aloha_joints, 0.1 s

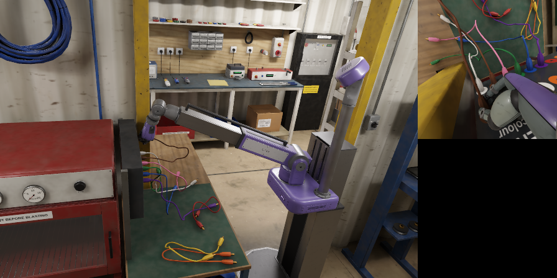R joints 12 109 317 -7 -86 -130, 867 -237 389, 52 -68 -52, -9 56 -82, 14, tips 15 33 121, 22 63 123, 8 62 123, -8 29 64, -17 31 56. Torso joints 703. Base. Camera 988 1286 1157, -28 -85 -45, -96 28 8
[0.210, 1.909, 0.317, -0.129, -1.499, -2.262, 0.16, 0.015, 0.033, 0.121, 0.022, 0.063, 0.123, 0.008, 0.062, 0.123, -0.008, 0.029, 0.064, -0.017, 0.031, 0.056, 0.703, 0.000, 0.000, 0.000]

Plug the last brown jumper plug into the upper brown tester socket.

[0.210, 1.909, 0.315, -0.130, -1.496, -2.257, 0.01, 0.017, 0.046, 0.116, 0.022, 0.056, 0.121, 0.007, 0.056, 0.120, -0.008, 0.029, 0.063, -0.017, 0.031, 0.057, 0.703, 0.000, 0.000, 0.000]
